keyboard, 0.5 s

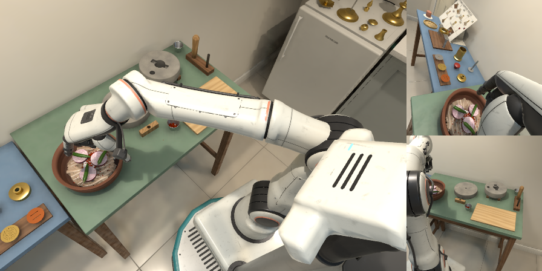R -228 695 352, 1 100 0, -100 1 6, 100, tips 21 -16 175, 21 149 176, 9 62 105, -14 57 93, -30 55 85. Base. Camera 886, 9 84 53, 99 -11 0

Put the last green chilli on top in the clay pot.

esc
